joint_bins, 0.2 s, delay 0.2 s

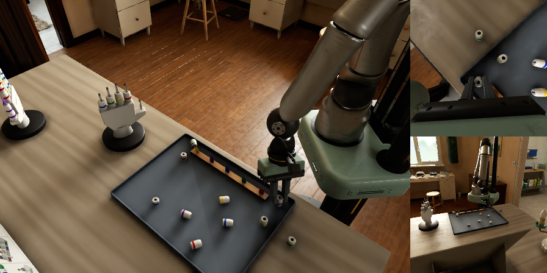R joints -58 19 -29 144 69 29 49, 287 233 35, -5 34 -94, 99 13 0, 19. Torso joints 527. Base. Camera 531 684 743, -6 -70 -71, -100 8 1

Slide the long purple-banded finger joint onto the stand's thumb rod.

123 111 112 122 88 136 169 1 128 128 128 128
